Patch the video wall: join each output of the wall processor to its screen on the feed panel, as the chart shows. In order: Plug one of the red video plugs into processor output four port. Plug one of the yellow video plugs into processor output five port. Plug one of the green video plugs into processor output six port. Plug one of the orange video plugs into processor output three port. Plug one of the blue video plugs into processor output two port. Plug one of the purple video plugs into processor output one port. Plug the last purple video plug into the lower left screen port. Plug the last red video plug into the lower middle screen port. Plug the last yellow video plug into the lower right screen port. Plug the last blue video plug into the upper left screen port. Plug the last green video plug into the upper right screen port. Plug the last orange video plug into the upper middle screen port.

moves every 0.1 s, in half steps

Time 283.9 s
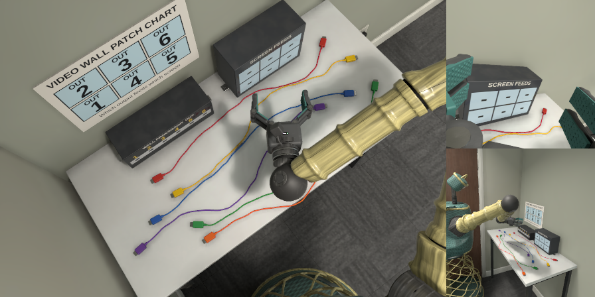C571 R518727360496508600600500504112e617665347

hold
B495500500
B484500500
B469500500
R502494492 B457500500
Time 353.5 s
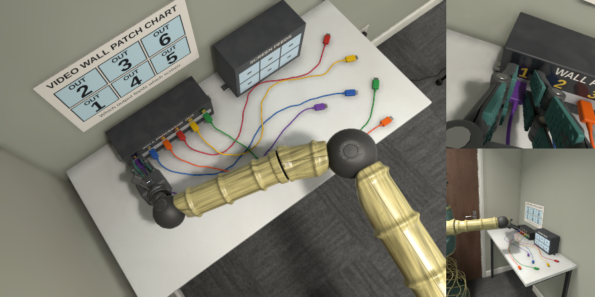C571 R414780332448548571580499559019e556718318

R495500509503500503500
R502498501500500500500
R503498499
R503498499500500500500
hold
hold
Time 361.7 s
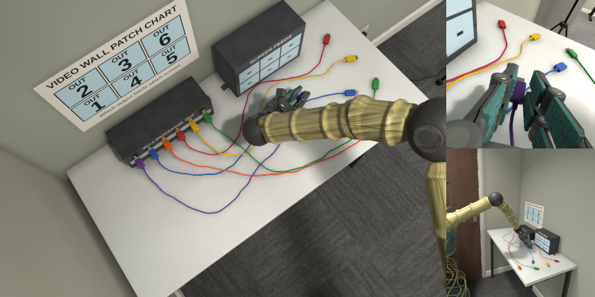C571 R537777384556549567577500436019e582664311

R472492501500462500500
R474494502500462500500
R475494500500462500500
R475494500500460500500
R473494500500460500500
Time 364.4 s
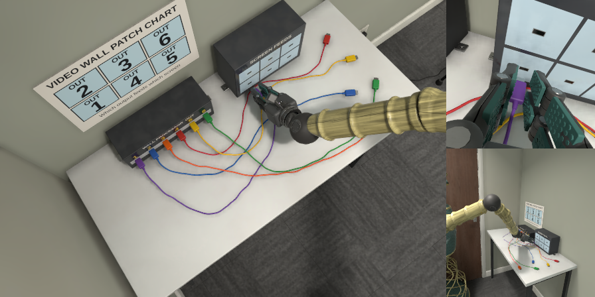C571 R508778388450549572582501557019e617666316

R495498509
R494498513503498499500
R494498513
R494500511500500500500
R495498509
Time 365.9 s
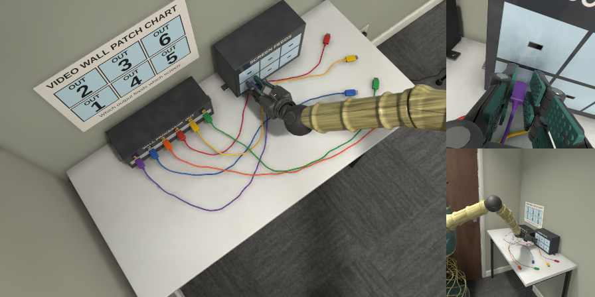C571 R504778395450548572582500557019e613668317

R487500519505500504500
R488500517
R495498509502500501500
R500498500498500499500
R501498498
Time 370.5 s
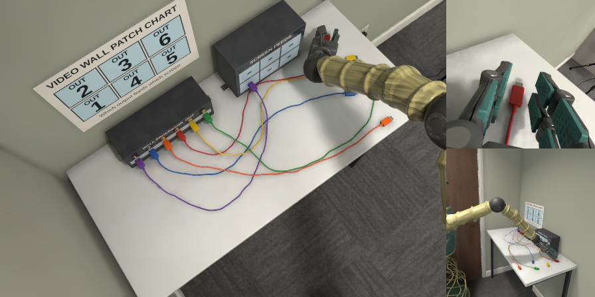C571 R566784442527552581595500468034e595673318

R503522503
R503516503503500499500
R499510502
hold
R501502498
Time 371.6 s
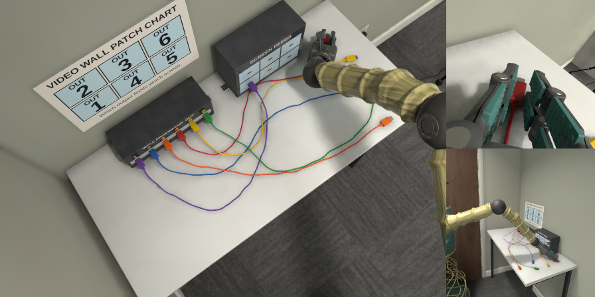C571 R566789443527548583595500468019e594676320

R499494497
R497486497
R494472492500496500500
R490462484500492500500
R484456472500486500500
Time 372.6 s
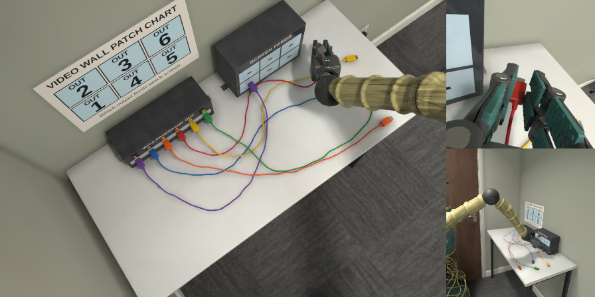C571 R557774423503548588600500497019e607657311

R451480423498462499500
R445486431498462499500e557484487
R436494443500460500500e547500497
R431498452500460500500
R431504461500462500500
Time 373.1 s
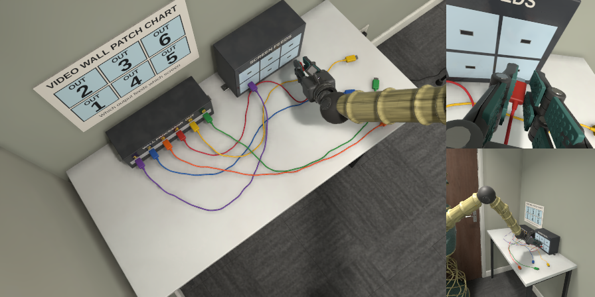C571 R539771405470549582594500535019e621653308

R433508466500464500500
R439514476500468500500e527536519
R448520485499474502500e518538523
R461524496499482502500
R473524504500488500500
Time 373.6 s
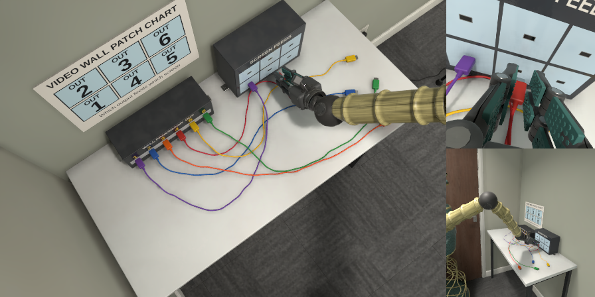C571 R527775400452549573584500555019e626661313

R483520507500492500500
R488514504
R496506501502498501500
R498500499
hold
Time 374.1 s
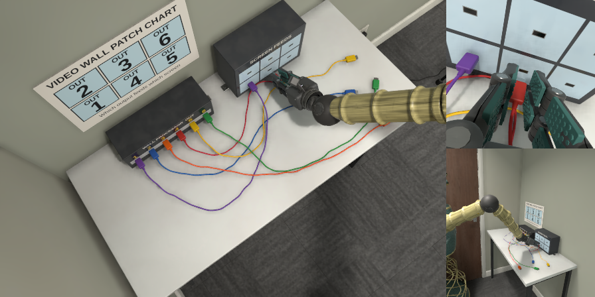C571 R524779401449548571581500558019e627666316

hold
R496498505
R495496509
R494496511498500499500
R494498511
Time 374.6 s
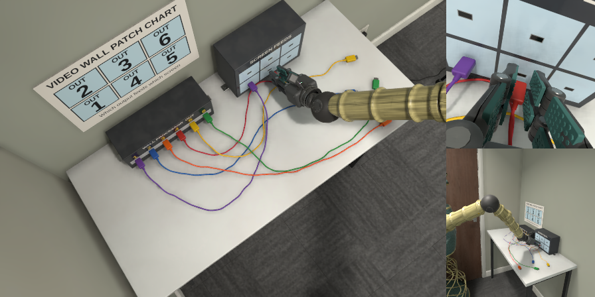C571 R523778403449549571581500558019e626666316

R493498508
R494498506
R496498507
R496500507
R494500506
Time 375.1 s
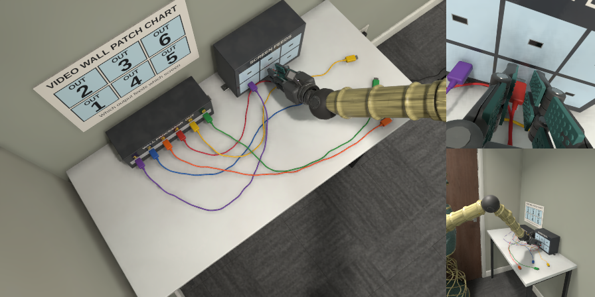C571 R522778405449549571581500558019e624667316

R493500508
R489500513503498503500
R488502517505500504500
R488502517507500504500
R488500517
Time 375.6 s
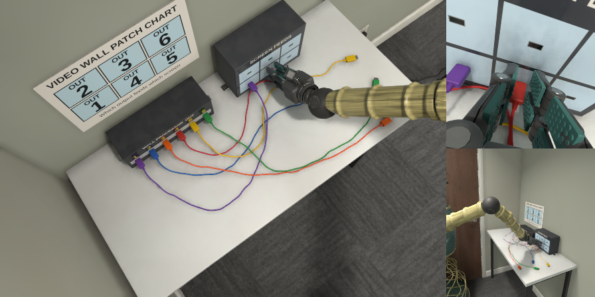C571 R521778406448548571581501558019e625669317

hold
hold
R493498508502500501500
R500498500500500500500
R501498498500500500500
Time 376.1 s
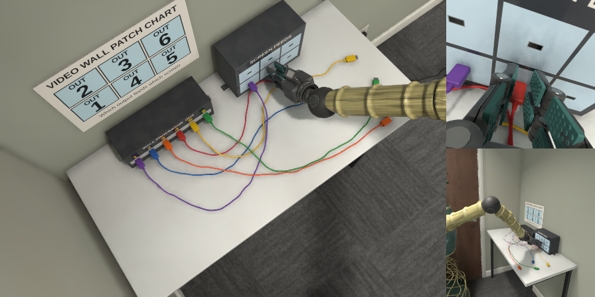C571 R521778406449549571581501558019e625668317

R499498497
hold
hold
R498498499500500500512
hold
R498496499
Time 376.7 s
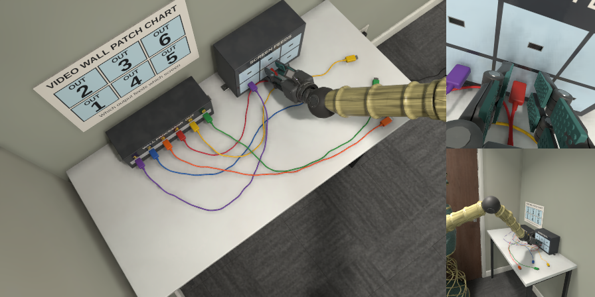C571 R521778406449549571581501558031e624668317

R501494496e496490494
R504490493e494484492
R508486490500504500500e497480489
R514480483498508499500e497470484
R518472478498512499515
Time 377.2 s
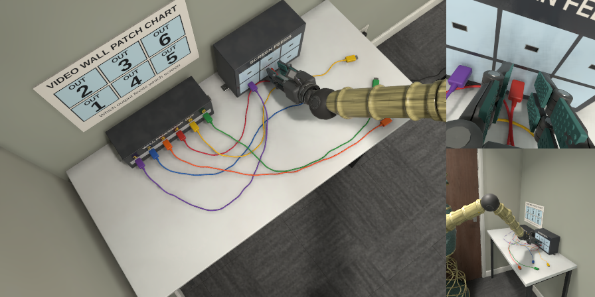C571 R522776405450549572582501557031e624663314

R523468480500516500500
R528474484498522499500
R532486498498530499500
R535494509497534501500e438462478
R537500516496536501500e433470480
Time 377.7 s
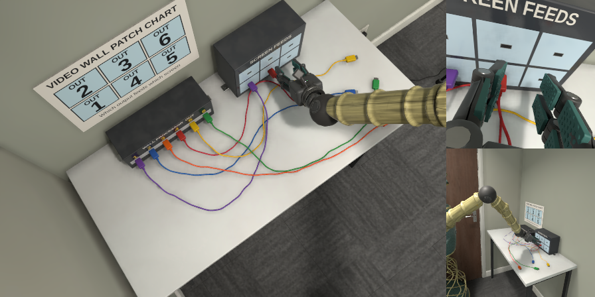C571 R531770402468550580593502536046e616652308

R538502519496538499500
R540506519498540499500
R540506519498540499500
R540506519496540501500
R538504519496540501500e436496490
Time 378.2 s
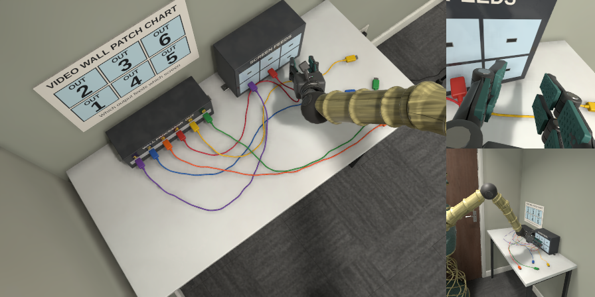C571 R542771408497552585600503501046e600648305

R538504519498538499500e440502491
R538504519498538499500
R540506519496540501500
R540504519496540501500
R538504519498538499500
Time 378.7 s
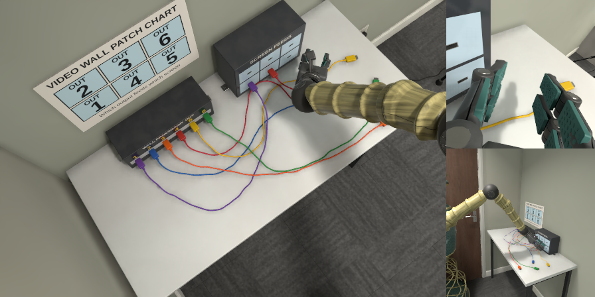C571 R553772413527555579594503466046e589651304

R538504519498538499500
R538506519497538501500
R539504517497538501500
R541504517496538499500
R539504517496538499500
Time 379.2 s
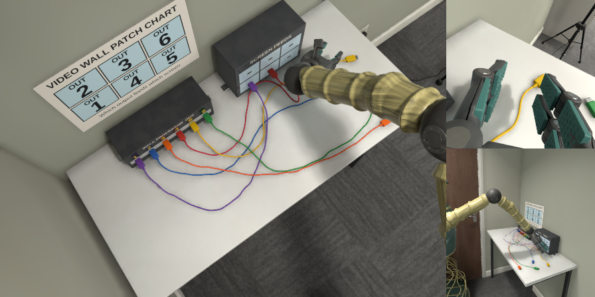C571 R564773418552557564576502435046e586659309

R539504517497538501500
R539504517497538501500
R541506517498536499500
R539512517498534499500
R535514514498530499500
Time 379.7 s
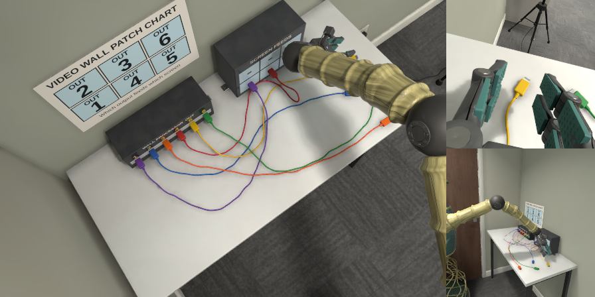C571 R574775423570559540550501413046e585671316

R532516511498526499500
R523514507500518500500
R513510504500510500500
R506502500500504500500
hold
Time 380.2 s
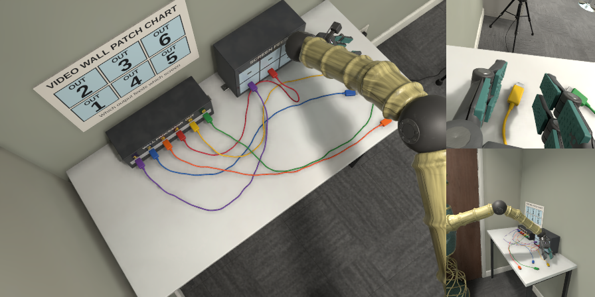C571 R580779425575559529536500407046e586679319

hold
hold
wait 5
R504502499501500498487
R508506501504500495500
R515514505506498489500
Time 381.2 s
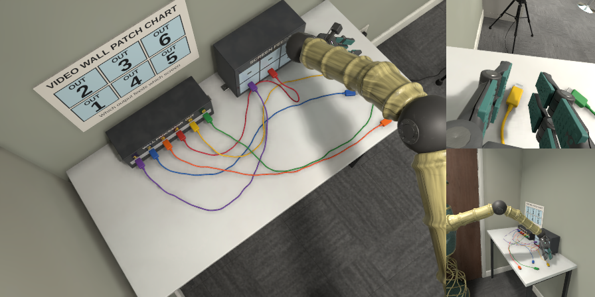C571 R581779425576558530536500407033e585679319

R521522507504498487500
R522526505504498487500
R520526504506500489500
R512522502
R504516501
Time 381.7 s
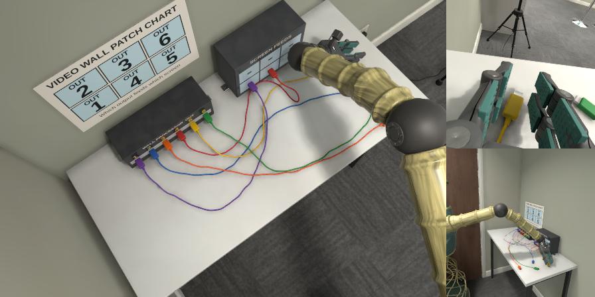C571 R586786426581549532537500407033e582685321

R500512500
R500506500
R500502500
R500498500500498500467
hold
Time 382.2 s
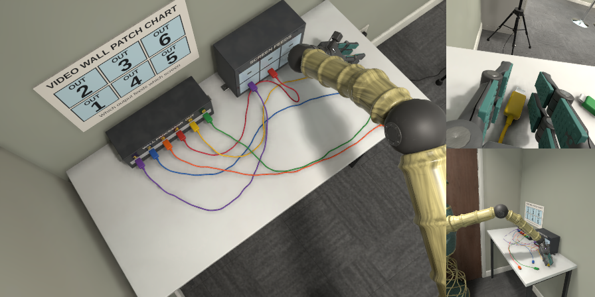C571 R586788427581549532537500407033e582687321

hold
hold
Re490498497
R499496496
R501492492500496500500
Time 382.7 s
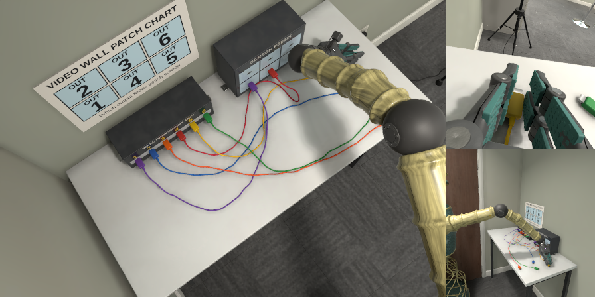C571 R586788426581549533538500407019e580686321

R502490486500488500500
R503488478501478498500
R503490472500472500500
R504496470500470500500
R504502482500478500500
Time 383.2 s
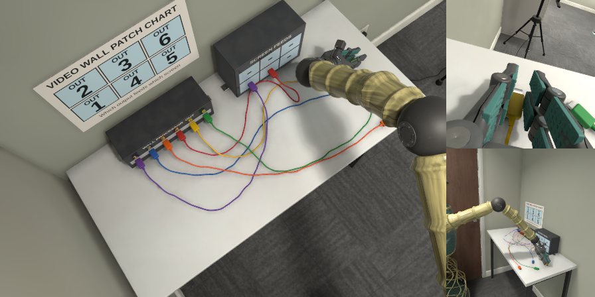C571 R587786421573548549556500417019e583672316

R500506500499490502500
R495508522497504501500
R494508532498512499500
R494506530501512498500
R496502520503508499519
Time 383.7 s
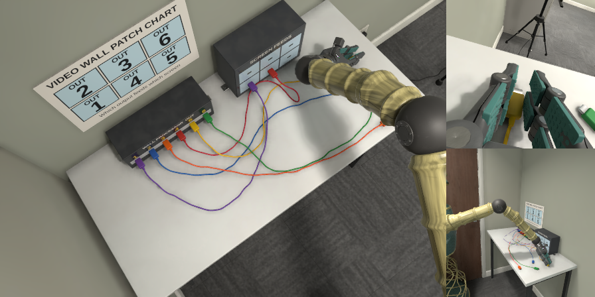C571 R587788425573549548555499416019e583678318

R498500508
R499500502
hold
hold
hold
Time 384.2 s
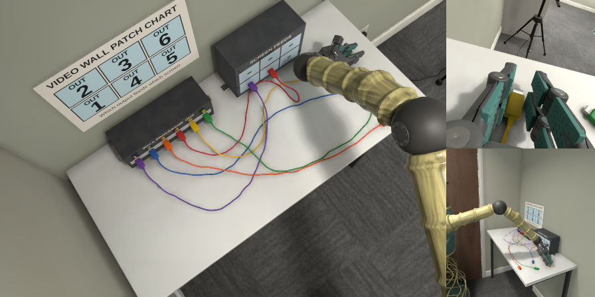C571 R586788427574548546553500415033e582680319

hold
hold
R499496497
R497492497499500502500
R492486498
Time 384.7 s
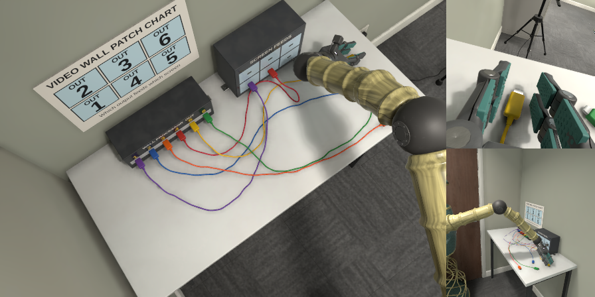C571 R586787427574549546553500415038e583679319

R485484493497502503500
R480486489496504505500
R480490489497504503500
R484494493497504503500
R489498496
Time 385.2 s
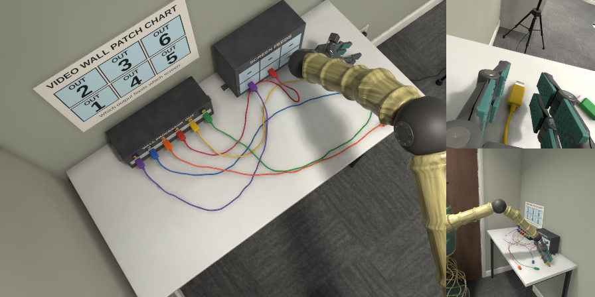C571 R581785424574553542550500414038e583677318

hold
hold
hold
R501498498503502499496
R501500498503506497500
R500506500504508495500
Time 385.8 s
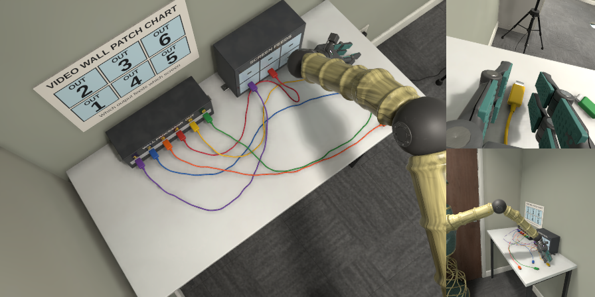C571 R581784424575551542548500413034e582678318

R502514501504508493500
R503516499502506494500
R503516499
R503510499
R500506500
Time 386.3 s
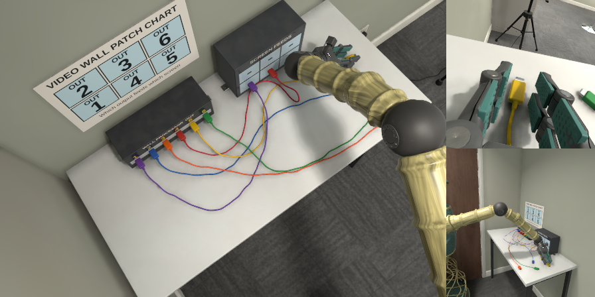C571 R582788424578548539545500411034e579683319

hold
R500502500502500501466
hold
R500502500499500502500
hold
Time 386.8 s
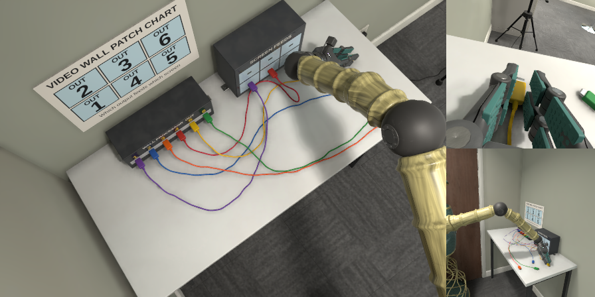C571 R582788424578548539545500410019e579683319

hold
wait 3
R498496499
R496488499500496500500
R492474498500494500500
R489464496500490500500
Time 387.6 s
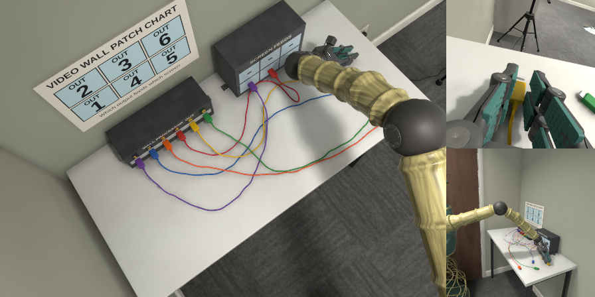C571 R581786424577548541547500412019e579681318

R483462494500484500500
R482466492500478500500
R478474491500472500500
R474482489500468500500
R470488488500464500500e500452475
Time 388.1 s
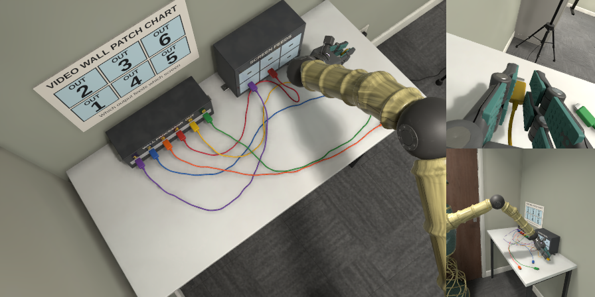C571 R576778423566548557565500424019e581668313

R470492488500464500500
R473494487500464500500
R471494486499462502500
R473492487499462502500
R473492487500462500500
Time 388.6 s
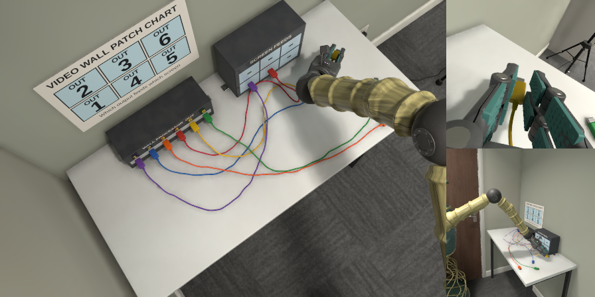C571 R568777419542549576587500451019e583657307

R470492488500462500500
R470494488500462500500
R473494487500462500500
R473492487500462500500
R470490488500462500500e558488502
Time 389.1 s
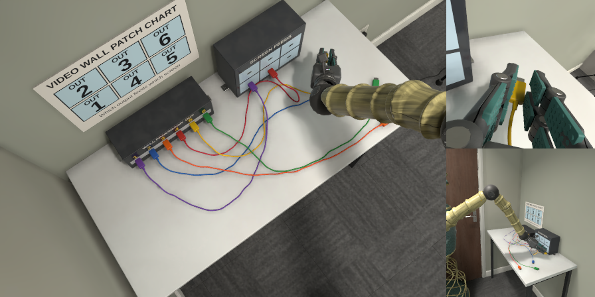C571 R560775416513549586599500485019e593651305

R470492488500460500500e566494505
R473492487500462500500e577500508
R473492487502462501500e587506512
R472492489501460503500e591512513
R472492489499460502500e593518511
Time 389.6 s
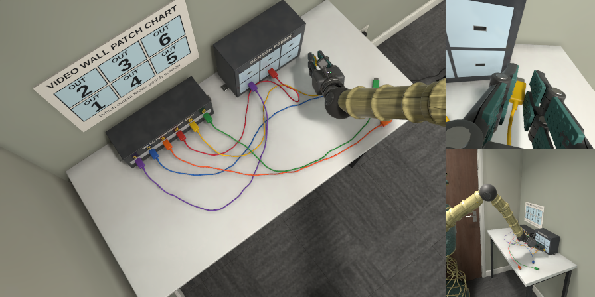C571 R552773412482549586598500521019e612651307

R472494489500462500500
R471498491502464501500
R471506499502468501500
R473512504500474500500
R476518509500480500500
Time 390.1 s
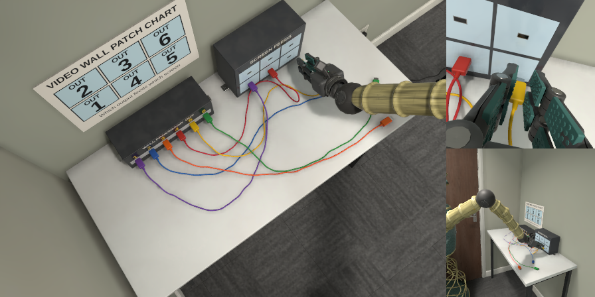C571 R544775410457549576587500549019e631659311

R479518512501484503500
R486516510499490502500
R493510508500494500500
R495504503
hold
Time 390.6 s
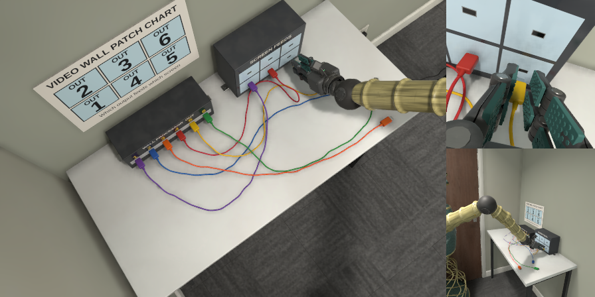C571 R541779413450549572582500557019e636667314

hold
hold
R498498506
R494498511
R494498513
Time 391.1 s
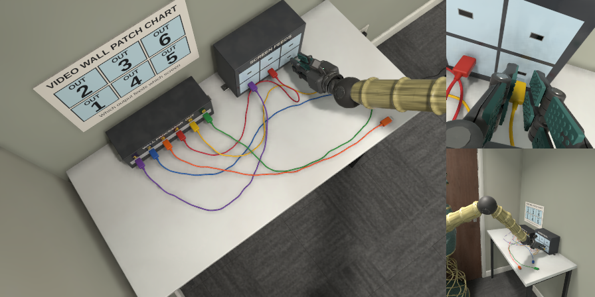C571 R540778414450549572582500557019e635667315

R494498511
R495498509
R494498506
R494498506
R494500506
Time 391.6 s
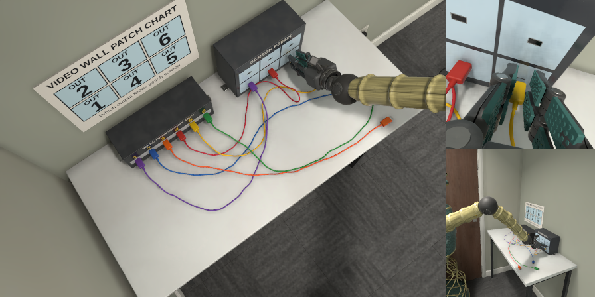C571 R539778417450549572582500557019e634668316

R493500508
R492500510501500503500
R491500514503500503500e494510506
R488500517505502504500e493514508
R487500521508502502500e495518509
